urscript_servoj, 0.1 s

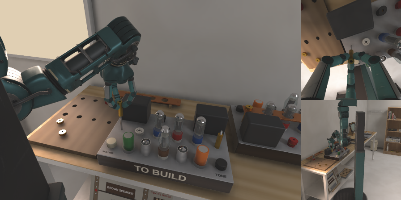R joints 66 -5 120 42 -103 111, 257 -216 175, 3 -1 -100, -96 -28 -2, 10, tips 0 -13 153, 13 7 152, -12 7 152. Torso joints 835. Base. Camera -251 -203 497, 83 -19 -52, -21 -98 2
servoj([1.1557, -0.0941, 2.0963, 0.7348, -1.7986, 1.9432])
rq_move(237)
set_thumb([0.000, -0.013, 0.153])
set_index([0.013, 0.007, 0.152])
set_middle([-0.012, 0.007, 0.152])
set_torso([0.835])
set_base([0.000, 0.000, 0.0000])

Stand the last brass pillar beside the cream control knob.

servoj([1.1560, -0.1041, 2.0579, 0.7278, -1.7626, 1.9105])
rq_move(255)
set_thumb([0.000, -0.002, 0.147])
set_index([0.000, 0.000, 0.145])
set_middle([0.001, 0.000, 0.145])
set_base([0.000, 0.000, -0.0001])
